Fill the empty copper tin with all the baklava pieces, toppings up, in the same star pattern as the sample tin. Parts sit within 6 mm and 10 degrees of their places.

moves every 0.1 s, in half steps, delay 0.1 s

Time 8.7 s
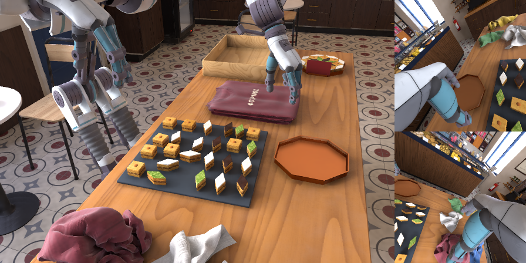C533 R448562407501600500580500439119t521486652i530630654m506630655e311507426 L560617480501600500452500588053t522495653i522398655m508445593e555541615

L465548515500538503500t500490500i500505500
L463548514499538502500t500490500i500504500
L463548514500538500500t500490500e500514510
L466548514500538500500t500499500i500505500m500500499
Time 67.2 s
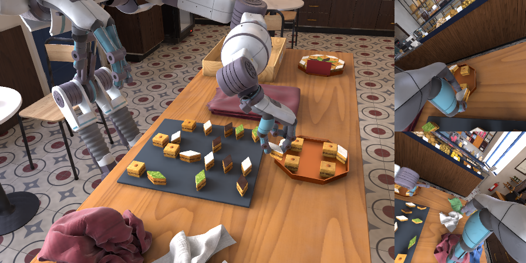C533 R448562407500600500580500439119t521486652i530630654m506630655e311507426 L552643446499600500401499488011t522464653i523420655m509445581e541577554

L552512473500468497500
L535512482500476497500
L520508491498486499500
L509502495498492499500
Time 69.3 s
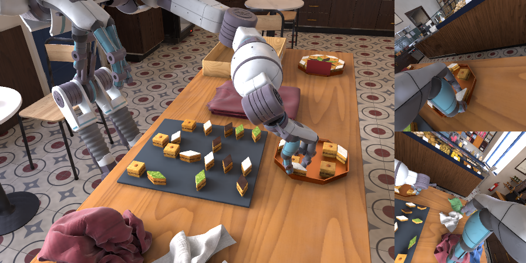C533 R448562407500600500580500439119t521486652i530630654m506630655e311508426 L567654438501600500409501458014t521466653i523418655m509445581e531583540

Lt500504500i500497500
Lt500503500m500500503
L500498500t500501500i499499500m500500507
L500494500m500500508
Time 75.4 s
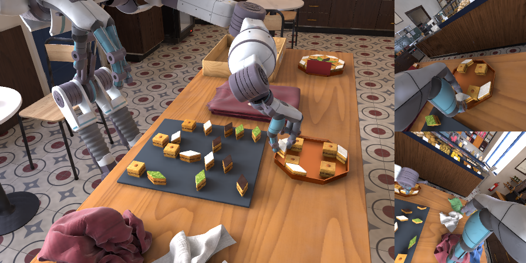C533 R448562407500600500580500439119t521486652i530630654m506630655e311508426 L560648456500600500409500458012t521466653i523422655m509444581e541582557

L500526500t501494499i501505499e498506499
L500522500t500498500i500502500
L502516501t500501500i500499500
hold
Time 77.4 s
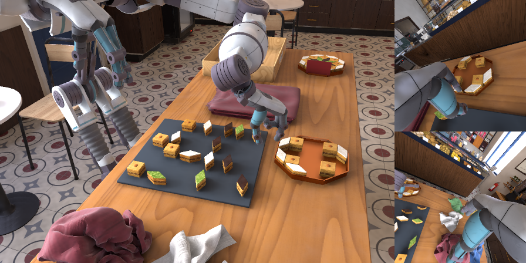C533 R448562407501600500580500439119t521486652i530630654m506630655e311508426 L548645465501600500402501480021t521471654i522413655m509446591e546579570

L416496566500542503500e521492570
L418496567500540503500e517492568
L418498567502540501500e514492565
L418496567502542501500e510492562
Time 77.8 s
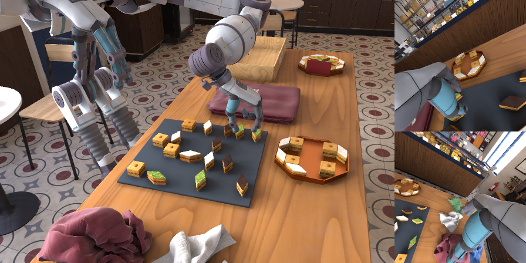C533 R448563407501600500580500439119t521486652i530630654m506630655e311508426 L531644478501600499400501509021t521471654i523413654m509446593e551578584

L416500566502542501500e508494560
L420504564502542501500e507496559
L426508561502540501500e505496555
L439512551500536503500e503498551
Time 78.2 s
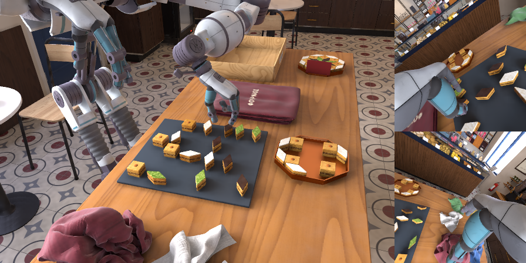C533 R448562407501600500580500439119t521486652i530630654m506630655e311508426 L516644490501600500406501534021t521471654i523413654m509446593e552576596

L454514538500530503500e502500540
L471512523502520501500e501500524
L486506512500510500500
L493502502499504502500
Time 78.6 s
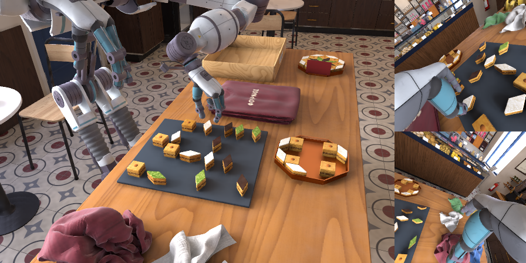C533 R448562407500600500580500439119t521486652i530630654m506630655e311508426 L504646500500600500417500556021t521471654i523413654m509446593e553576604

hold
L500502500
hold
hold
hold
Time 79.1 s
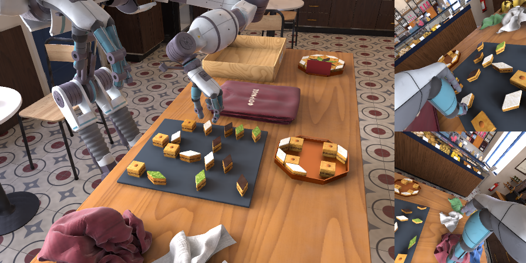C533 R448562407500600500580500439119t521486652i530630654m506630655e311508426 L503647501500600499418500557021t521471654i523413654m509446593e553577605

L496516502503500500500
L495532503
L496540502
L500536500t500497499e496516499
L500528500t500494500i500503501
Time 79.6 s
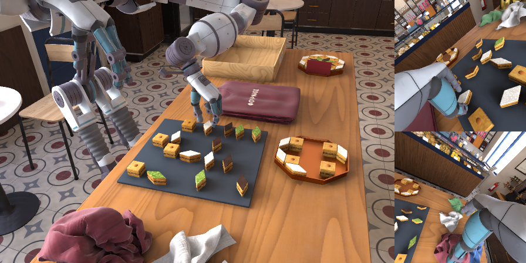C533 R448562407500600500580500439119t521486652i530630654m506630655e311508426 L502652501500600501418500557021t521471654i523413654m509446593e552580605

L500518500
Lt500496500i500504500
Lt500496500i501507500
Lt500495500i501507500
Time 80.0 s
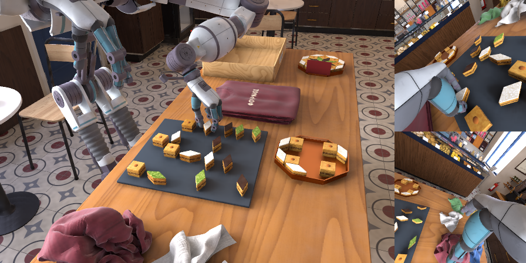C533 R448562407500600500580500439119t521486652i530630654m506630655e311508426 L502656501500600501418500558014t522465653i523416655m509446593e551581605

L500496500t500499500i500501500
L500486500t500497499i500503499m500500499
L500470500t501494498i501506498m500501496
L500454500e508472499
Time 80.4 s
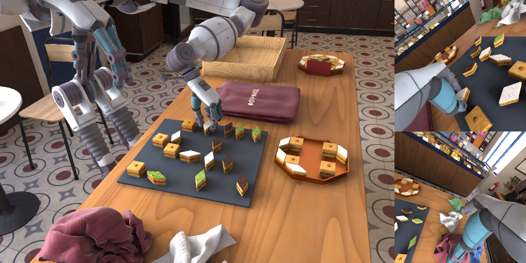C533 R448562407500600500580500439119t521486652i530630654m506630655e311508426 L502656501500600501418500557012t521465654i523418656m509445593e551581605

L504446498500502500500t500493498i501508498m500500496e508466499
L521458486500504500500m500500496e509466505
L542476473500508500500m500500496e506472512
L567488458501512498500m500500496e506470512
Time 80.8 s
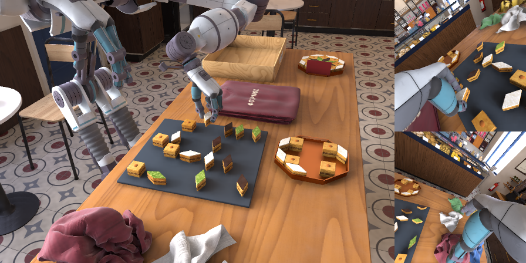C533 R448562407500600500580500439119t521486652i530630654m506630655e311508426 L504646500500600500419500559011t521464653i523420655m509446588e553575605

L581490450501514498500e506470515
L592492443500514500500t501493499m500500496e504472511
L596494438499516502500e505474507
L598496438500516500500e504478498
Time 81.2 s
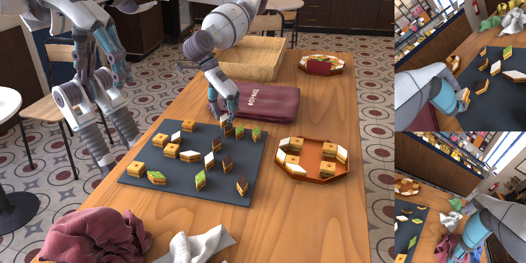C533 R448562407500600500580500439119t521486652i530630654m506630655e311507426 L519643491500600501424500565011t521464653i523420655m509446584e554569607

L598498438500516500500m500499499e503484493
L598498438498514499500e501484486
L596502438498516499500e502488478
L598502438498516499500e501490473
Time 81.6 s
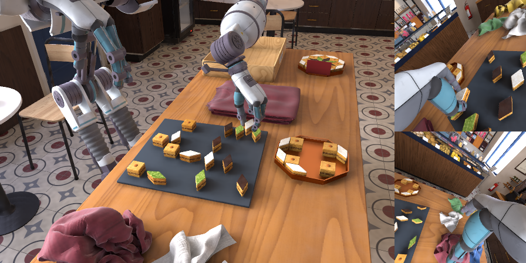C533 R448562407500600500580500439119t521486652i530630654m506630655e311507426 L539643478500600501432499573011t521464653i523420655m509445581e555565605

L598504438498516499500e501492467
L597502437498514499500e498492460
L596502438500514500500e498494455
L596502438499516502500e496498448
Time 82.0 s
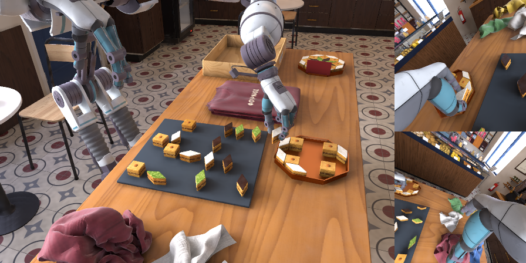C533 R448562407500600500580500439119t521486652i530630654m506630655e311508426 L559643465500600501440499580011t521464653i523420655m509445581e555563598

L598506438498516499500e494502444
L598506438498516499500e490506436
L594512440500516500500e486514428
L590512442500514500500e480520425
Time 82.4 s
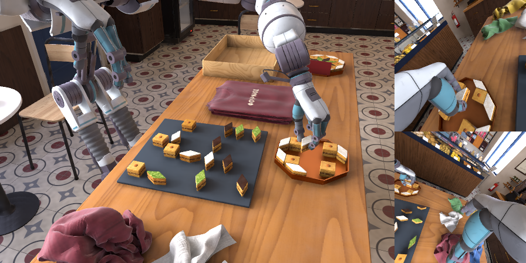C533 R448562407500600500580500439119t521486652i530630654m506630655e311508426 L577642454500600501448499586011t521464653i523420655m509445581e554562586

L581516447498514499500e478526426
L562514458498512499500e479524437
L544514471498510499500
L524510483
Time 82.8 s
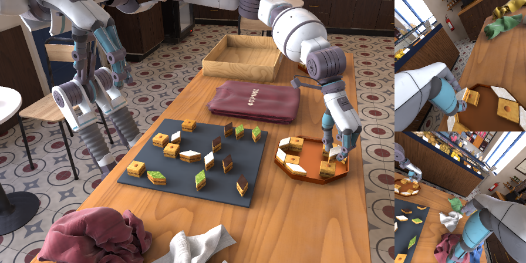C533 R448562407500600500580500439119t521486652i530630654m506630655e311507426 L595644443500600501458499591011t521464653i523420655m509445581e550567571

L512504492
L504500498
hold
hold
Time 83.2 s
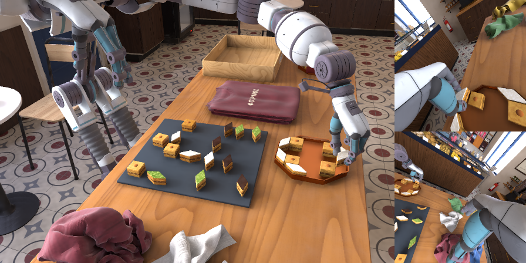C533 R448562407500600500580500439119t521486652i530630654m506630655e311508426 L599646440500600500461500592011t521464653i523420655m509445581e548569566

hold
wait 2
L503502500500496500500
L507506501500492500500
L504514501
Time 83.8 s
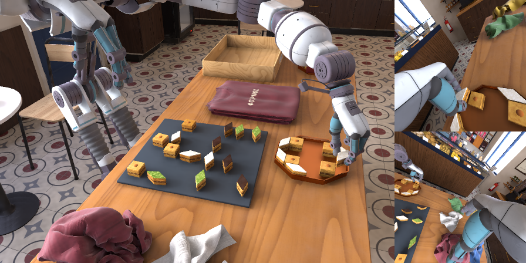C533 R448562407500600500580500439119t521486652i530630654m506630655e311508426 L600646440500600500460500592011t521464653i523420655m509445581e548569567

L502520501
L500526500
L500524500t502495499i501505499
L498520499t500498500i500502500
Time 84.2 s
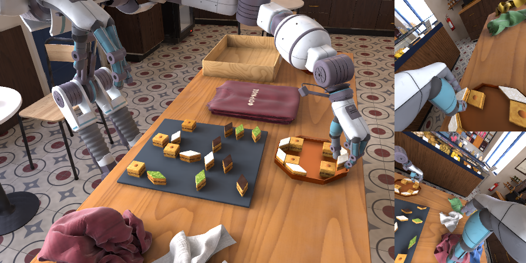C533 R448562407500600500580500439119t521486652i530630654m506630655e311508426 L600649440500600500457500590011t521464653i523420655m509445581e547571566

L498514499t500501500i500499500
L500508500
Lt500501500i500499500
Lt500501500i500499500
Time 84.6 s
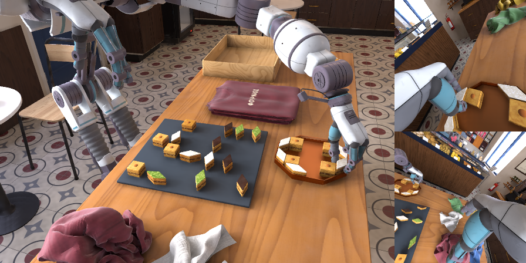C533 R448562407500600500580500439119t521486652i530630654m506630655e311508426 L600653440500600500457500590013t521465654i523418655m509445581e547573565

Lt500503500i500497500
Lt500504500i500496500
Li500497500m500501503
L500498500i499499500m500501507
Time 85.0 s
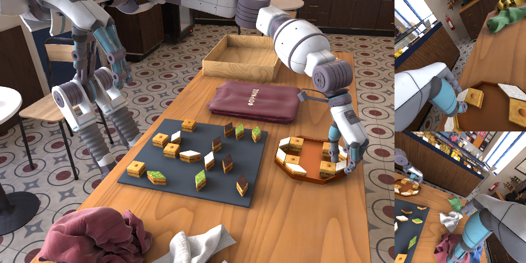C533 R448562407500600500580500439119t521486652i530630654m506630655e311508426 L600653440500600500457500590017t521468654i523415655m509445581e547573565

L500494500m500500508
L500484500m500500507
L500470500t500499500i500502500m500500503e506478505
L485466503t500502500i500499500m500500503
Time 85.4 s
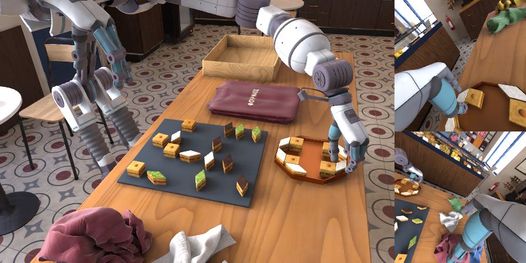C533 R448562407500600500580500439119t521486652i530630654m506630655e311508426 L600652440500600500457500590019t521469654i522414655m509446589e547572566

L462472506m500500503
L434484512500502500500
L416484515500504500500e517476547
L399484517499506502500e517476547
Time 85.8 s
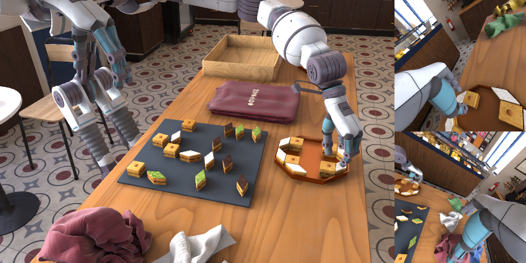C533 R448562407500600500580500439119t521486652i530630654m506630655e311508426 L593646441501600500458500591021t521471654i522413655m509446593e550567571

L391488521e513480544
L388492521500504500500e510488539
L387494520500506500500e507490529
L385498518e504496524
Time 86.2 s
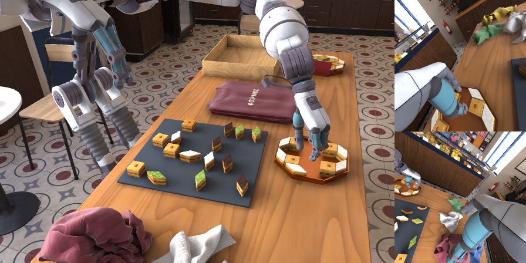C533 R448562407501600500580500439119t521486652i530630654m506630655e311508426 L572644445501600500460501592021t521471654i522413655m509446593e552563580

L387498520500504503500e503500518
L387496520500504503500e502502514
L386500521502506501500e501506508
L387496520e500506503
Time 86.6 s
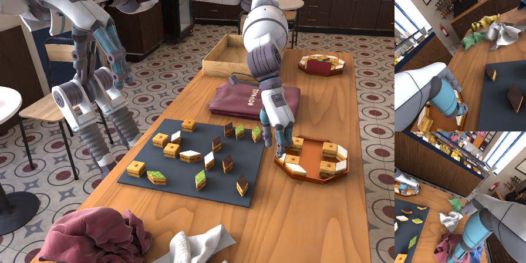C533 R448563407500600500580500439119t521486652i530630654m506630655e311508426 L549644449501600500463501593021t521471654i522413655m509446593e553563584

L387498520502504501500e500508497
L387498520500506503500e498510493
L388498518e496512489
L387502520500504500500e494514482
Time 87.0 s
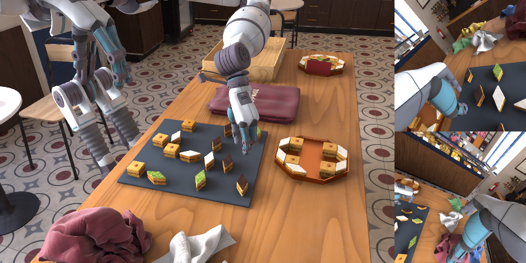C533 R448562407500600500580500439119t521486652i530630654m506630655e311508426 L525643453500600500467500594021t521471654i522413655m509446593e553565584

L387504520500504500500e493518477
L390508519502506501500e491520473
L398512518500506503500e490524471
L416510512e490520474
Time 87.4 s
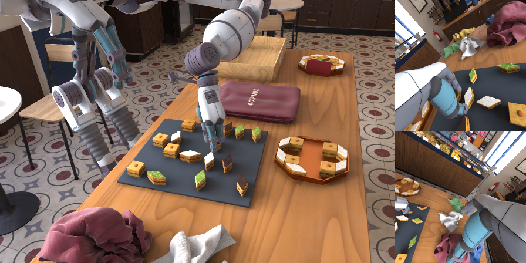C533 R448563407500600500580500439119t521486652i530630654m506630655e311508426 L502645457500600500470500595021t521471654i522413655m509446593e552569580

L439512512500502500500e492518478
L464506507500502500500
L479506504
hold
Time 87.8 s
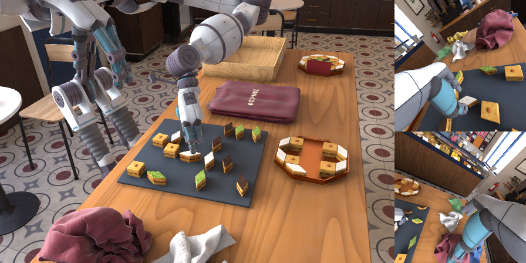C533 R448562407500600500580500439119t521486652i530630654m506630655e311508426 L489647460500600499472501596021t521471654i522413655m509446593e550572576

L497502500
hold
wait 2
L503514500
L503530500
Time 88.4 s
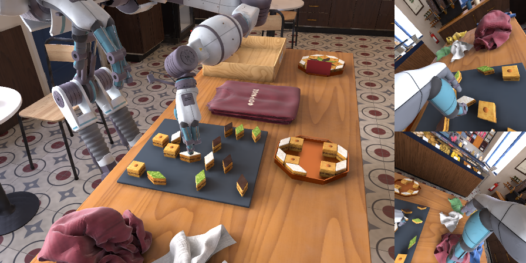C533 R448562407500600500580500439119t521486652i530630654m506630655e311508426 L488647460500600500472500596021t521471654i522413655m509446593e550573575

L501540498
L501536498t500496500i500504500
L500526500t500493500i501507500e497508498
L499516502i501507500e498502496
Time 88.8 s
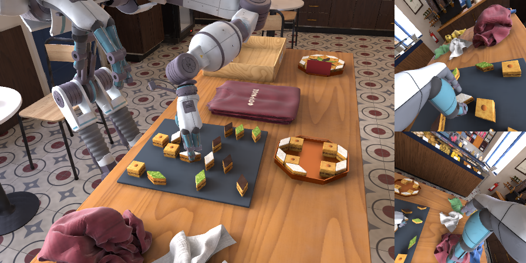C533 R448562407500600500580500439119t521486652i530630654m506630655e311508426 L488654459500600500472500596021t521471654i522414655m509446593e549577576

Lt500494500i501507500e498500499
L500502500502500501500t500499500
L500500500t501496499i501505499m500500499
L500500500t501493498i501507498m500500496
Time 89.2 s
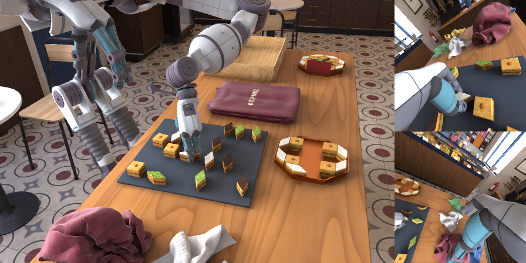C533 R448562407500600500580500439119t521486652i530630654m506630655e311507426 L488655459500600500472500596012t521466654i523420656m509446593e549577575

L500486500
L500470500t501491498i501508498m500500496
L500452500m500500496
L503446500m500500496
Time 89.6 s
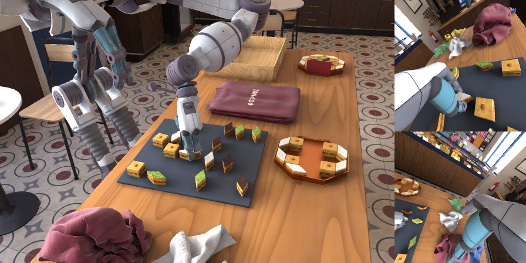C533 R448562407500600500580500439119t521486652i530630654m506630655e311508426 L488653459500600500472500596011t521465653i523421655m509446589e549576575

L523456493e507464503
L547476486501498498500m500500496e508470509
L574488478e509474515
L588492473500496500500e509478517
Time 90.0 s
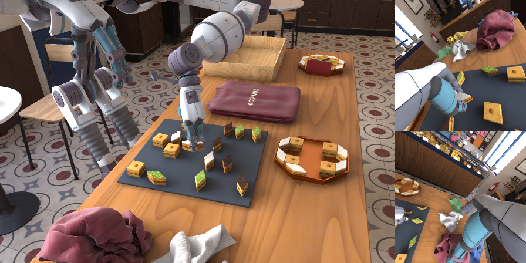C533 R448562407500600500580500439119t521486652i530630654m506630655e311507426 L492644458500600500471500596011t521465653i523421655m509446585e550570576

L602492472500496500500m500499498e508480519
L605494471500496500500e506482515
L608496471500496500500e504484511
L606500470500494500500e502488504
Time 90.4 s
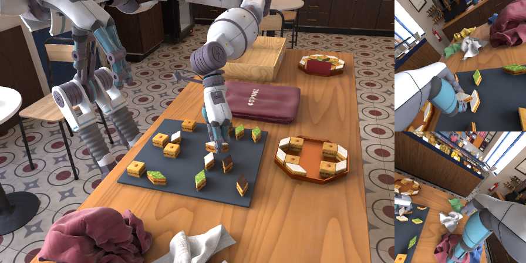C533 R448562407500600500580500439119t521486652i530630654m506630655e311508426 L512643453500600501469499595011t521465653i523421655m509445582e552566580

L607500468e501490498
L606502467500496500500e499492494
L606502470500496500500e499496492
L606498470498494499500e498496486
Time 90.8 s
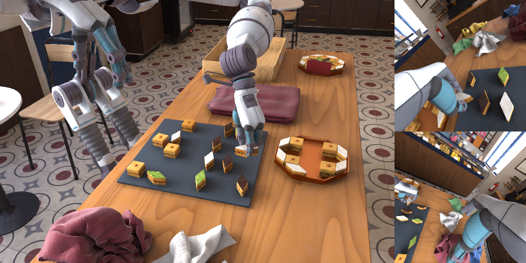C533 R448563407500600500580500439119t521486652i530630654m506630655e311508426 L534643447499600501466499594012t521465653i523421655m509445581e552563580

L605504471e497498482
L606504470498496499500e494500475
L607504468500496500500
L605510471501494498500
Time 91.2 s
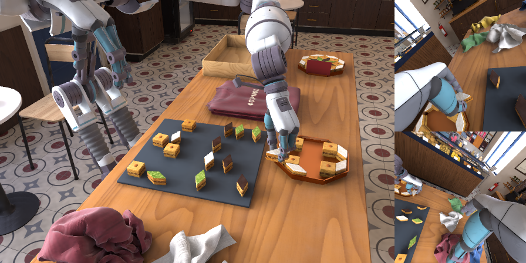C533 R448562407500600500580500439119t521486652i530630654m506630655e311507426 L556642440499600500463499593012t521465653i523421655m509445581e552562576

L599512472
L590512474498496499500e487512462
L569512481498496499500
L547508486498496499500
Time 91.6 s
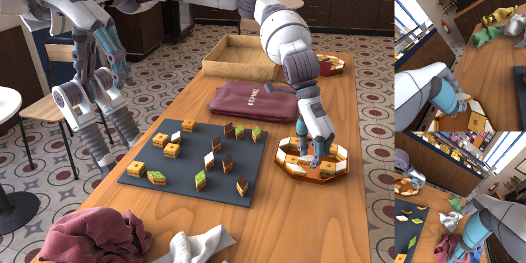C533 R448562407500600500580500439119t521486652i530630654m506630655e311508426 L576644434499600501461499592012t521465653i523421655m509445581e549565568

L525506492
L514504496
hold
hold
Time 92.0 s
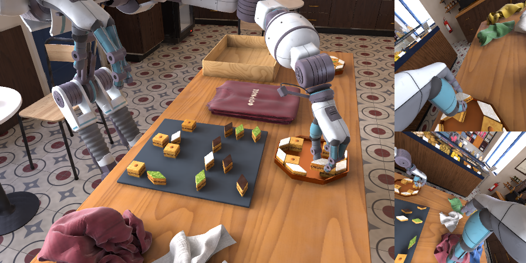C533 R448562407500600500580500439119t521486652i530630654m506630655e311508426 L583645432499600500459500591012t521465653i523421655m509445581e547567564

hold
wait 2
L500502500501498498500
L500508500501496498500
L500516500
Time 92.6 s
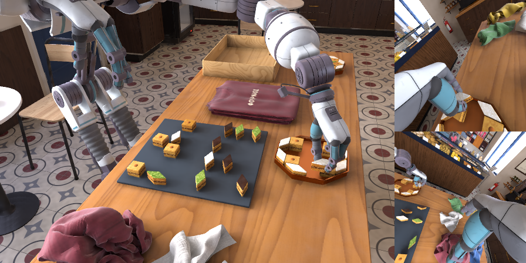C533 R448562407500600500580500439119t521486652i530630654m506630655e311508426 L584645432500600500459500591012t521465653i523421655m509445581e547567564

L500524500
L500526500
L500526500t501494499i501506499
L500522500t500498500i500502500
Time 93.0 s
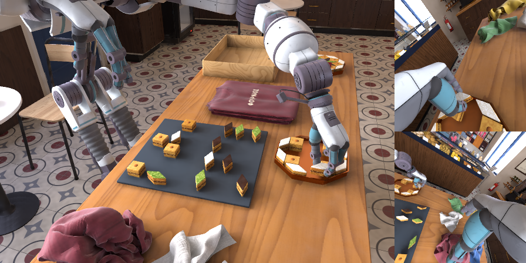C533 R448562407500600500580500439119t521486652i530630654m506630655e311508426 L584650432500600501457499590012t521465653i523421655m509445581e547569563

L500516500t500501500i500499500
L498508499
Lt500501500
Lt500501500i500499500
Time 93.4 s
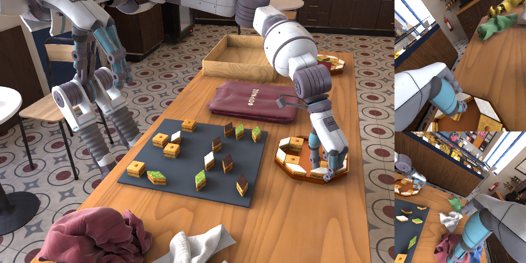C533 R448562407500600500580500439119t521486652i530630654m506630655e311508426 L584653432500600501457500590014t521466654i523419656m509445581e546571563

L500500500t500503500i499497500
Lt500505499i499494499m500501503
Lt500504499i499496499m500501507
L500498500t501501500m500500508
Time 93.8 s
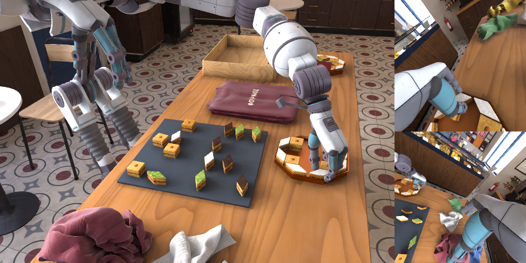C533 R448562407500600500580500439119t521486652i530630654m506630655e311508426 L584653432500600501457500590018t521469654i523416655m509445582e546571563

L500494500m499500507
L500486500t500498500m499501504
L500474500i500501500m500500503e505480504
L491468505500498500500t500501500i500499500e508474512
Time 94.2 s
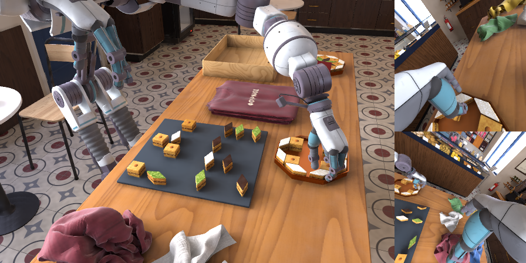C533 R448562407500600500580500439119t521486652i530630654m506630655e311508426 L584652432500600501457500590020t522470653i522414655m508446591e546571563

L473472514498496499500m500499502e513474526
L449480526498494499500e517480539
L430484536500494500500e518480548
L415486542502492501500e517484552
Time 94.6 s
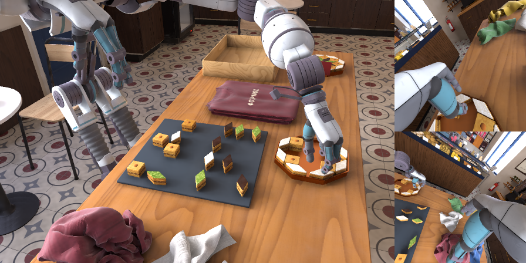C533 R448562407500600500580500439119t521486652i530630654m506630655e311508426 L578647435501600500455501589021t521470653i522413655m509446593e549566568

L408484544500492500500e516486551
L401490547500492500500e512492548
L402492549499492502500e510496542
L400494548500492503500e508500535
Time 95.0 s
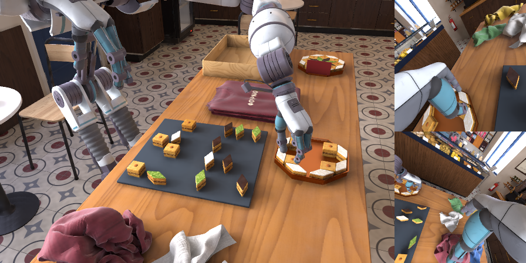C533 R448562407500600500580500439119t521486652i530630654m506630655e311508426 L560645444501600500450501587021t521471653i522413655m508446593e552563578

L402496549502492501500e506504528
L401498547502492501500e502506522
L401498547502492501500e502508517
L400498548502492501500e501510511
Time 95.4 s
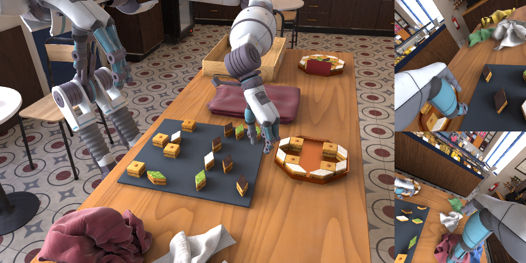C533 R448562407501600500580500439119t521486652i530630654m506630655e311508426 L540644454501600499445501584021t521471653i522413655m508446593e553564585

L402500549502492501500e499512507
L401496547502492501500e497512500
L401498547502492501500e496514492
L400502548502492501500e496518486
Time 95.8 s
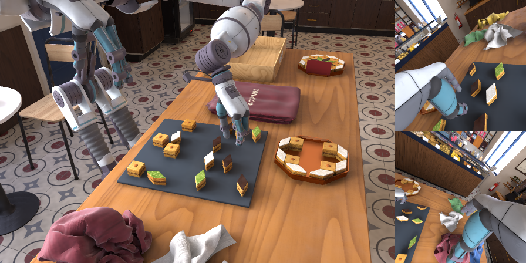C533 R448562407501600500580500439119t521486652i530630654m506630655e311507426 L520643464501600499440501580021t521471653i522413655m508446593e553566587

L400502548502492501500e494520482
L400502548502492501500e492522475
L400506548502492501500e488528467
L403508545502492501500e486532460
